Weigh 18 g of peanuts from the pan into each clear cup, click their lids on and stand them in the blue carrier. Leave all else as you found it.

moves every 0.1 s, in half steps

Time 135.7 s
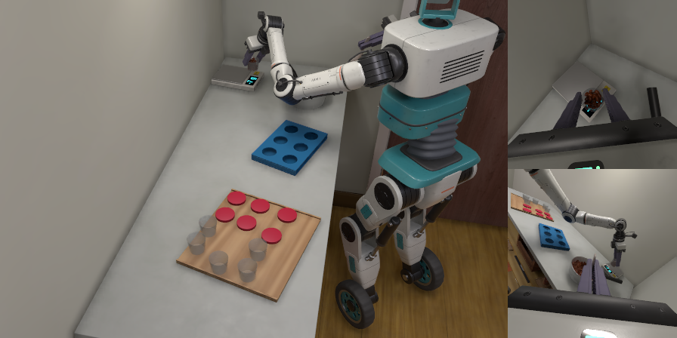C539 R601719702408524469461460583003e686757675 L498749726472582550587501549051e529721623

L500500500
B500500505
B500500516
B500500528
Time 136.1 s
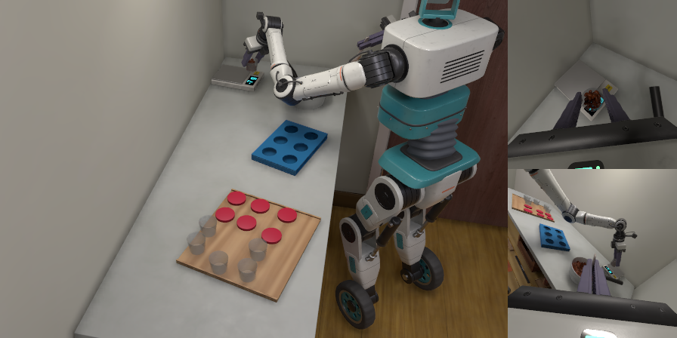C539 R599719701409524467460460582003e684757676 L495749723471582550586501550051e529721621

R498500499 L497500497 B500500540
B500500551
B500500560
L499500498 B500500567
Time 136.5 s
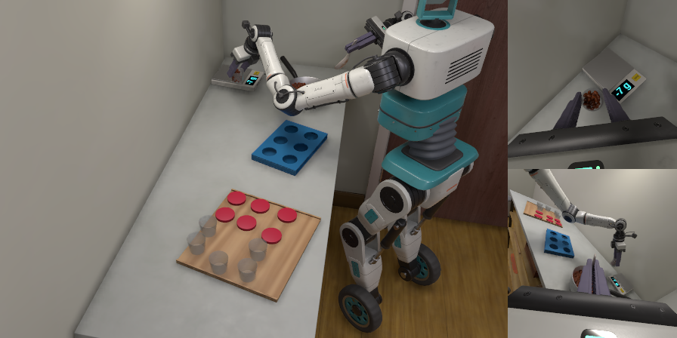C539 R585719693415524453448460575003e674757681 L480749699463582545578501563051e528721603

R499500498 L499500498 B500500572
B500500574
B500500575
L500500500 B500500573
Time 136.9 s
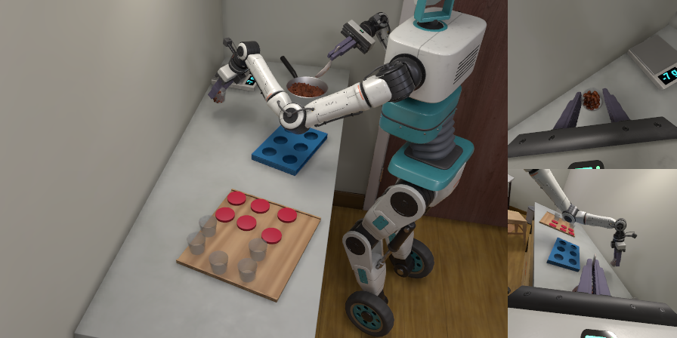C539 R568719677427524435432460562003e657757685 L463749659454582536562500579051e532721576

B500500569
B500500562
B500500554
L501500502 B500500544
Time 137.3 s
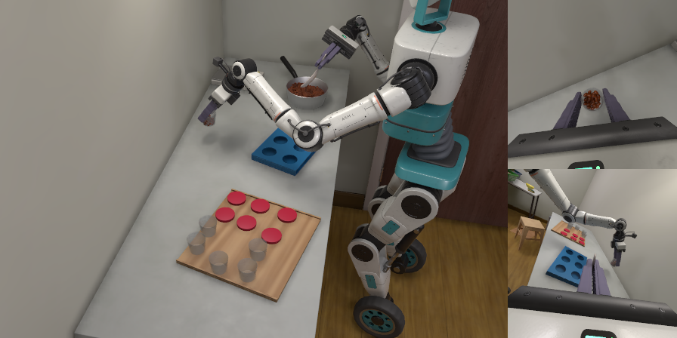C539 R557719662440524424422460549003e642757686 L457749626449582527547500588051e541722555

R501500502 B500500533
L501500504 B500500520
B500500508
R501500504 L499498504
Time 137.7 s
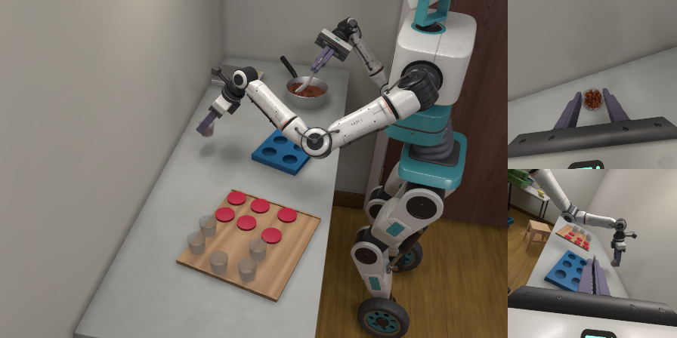C539 R552719654447524419418460542003e636757685 L457749610447582523539500592051e545722548

hold
L500500500
hold
hold
L501496489500504500500
